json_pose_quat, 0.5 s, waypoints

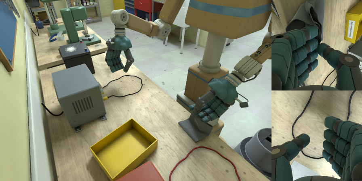R 516 -205 1041, 17 20 -96, 51 -86 -9, 30, tips 0 -29 180, 43 26 183, 14 26 183, -14 26 183, -43 26 183. L 348 241 967, 68 -14 -72, 72 -6 69, 0, tips 0 13 182, 43 -8 184, 14 -8 184, -14 -8 184, -43 -8 184. Camera 823 552 1514, -36 -69 -63, -87 50 -6
{"right": {"position": [0.516, -0.205, 1.041], "rotation": [0.075, -0.957, -0.257, -0.111], "gripper": 0.030, "thumb": [0.000, -0.029, 0.180], "index": [0.043, 0.026, 0.183], "middle": [0.014, 0.026, 0.183], "ring": [-0.014, 0.026, 0.183], "little": [-0.043, 0.026, 0.183]}, "left": {"position": [0.348, 0.241, 0.967], "rotation": [0.302, 0.694, 0.614, 0.224], "gripper": 0.000, "thumb": [0.000, 0.013, 0.182], "index": [0.043, -0.008, 0.184], "middle": [0.014, -0.008, 0.184], "ring": [-0.014, -0.008, 0.184], "little": [-0.043, -0.008, 0.184]}}

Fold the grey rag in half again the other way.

{"right": {"position": [0.517, -0.205, 1.041], "rotation": [0.076, -0.957, -0.257, -0.111], "thumb": [0.000, -0.030, 0.180], "index": [0.043, 0.027, 0.183], "middle": [0.014, 0.027, 0.183], "ring": [-0.014, 0.027, 0.183], "little": [-0.043, 0.027, 0.183]}, "left": {"position": [0.322, 0.231, 0.947], "rotation": [0.346, 0.670, 0.608, 0.248], "thumb": [0.000, 0.002, 0.177], "index": [0.043, -0.004, 0.183], "middle": [0.014, -0.004, 0.183], "ring": [-0.014, -0.004, 0.183], "little": [-0.043, -0.004, 0.183]}}
